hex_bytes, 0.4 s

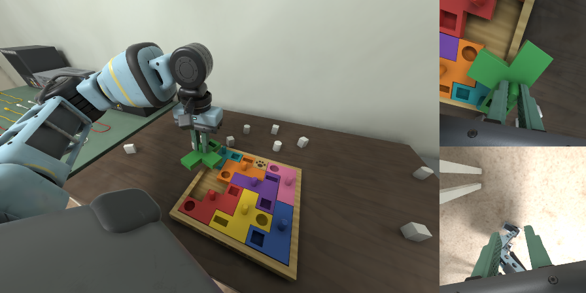R 394 261 -401, -1 100 1, -3 1 -100, 33. L -52 273 319, 0 100 0, -94 0 34, 15. Base. Head 40 40. Camera 371, 0 65 76, 100 0 0

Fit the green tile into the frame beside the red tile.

800800800800800800B3BA5F6969058078074F5FFF800800800800800
